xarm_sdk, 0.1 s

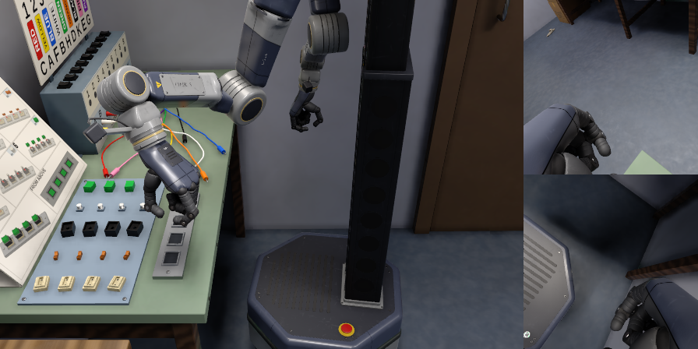R 72 -240 694, -50 0 -86, 86 0 -50, 9, tips 18 30 107, 18 65 108, 6 43 74, -10 40 66, -21 39 60. L 260 539 954, 13 19 -97, 95 -29 7, 10, tips 18 -29 106, 18 -65 107, 6 -43 74, -10 -40 66, -22 -39 59. Base. Camera -32 1169 1531, 16 -80 -58, -99 -17 -4
right.set_servo_cartesian([71.9, -240.2, 694.3, -149.8, 0.0, 90.0])
right.set_gripper_position(82)
right.move_thumb(17.5, 29.7, 106.5)
right.move_index(17.5, 64.6, 107.8)
right.move_middle(6.3, 43.2, 74.2)
right.move_ring(-9.6, 39.9, 66.2)
right.move_little(-21.4, 39.1, 59.7)
left.set_servo_cartesian([260.3, 539.5, 954.3, 175.7, -12.8, 73.9])
left.set_gripper_position(86)
left.move_thumb(17.5, -29.1, 105.9)
left.move_index(17.6, -64.6, 107.5)
left.move_middle(6.5, -43.1, 73.8)
left.move_ring(-9.8, -40.5, 65.9)
left.move_little(-21.7, -39.2, 59.2)
base.move(0.0, 0.0, 0.0)

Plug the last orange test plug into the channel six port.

right.set_servo_cartesian([72.0, -240.9, 694.0, -149.9, 0.0, 90.0])
right.move_thumb(17.5, 29.0, 106.4)
right.move_index(17.8, 65.0, 107.8)
right.move_middle(6.3, 43.3, 74.5)
right.move_ring(-9.7, 39.5, 66.0)
right.move_little(-20.9, 39.1, 59.4)
left.set_servo_cartesian([260.2, 538.6, 954.9, 175.8, -13.0, 73.9])
left.set_gripper_position(89)
left.move_thumb(17.6, -29.0, 105.9)
left.move_index(17.5, -64.4, 107.4)
left.move_middle(6.5, -43.2, 74.0)
left.move_ring(-9.8, -40.3, 65.6)
left.move_little(-21.2, -39.1, 58.5)
base.move(-11.6, 23.1, 6.4)
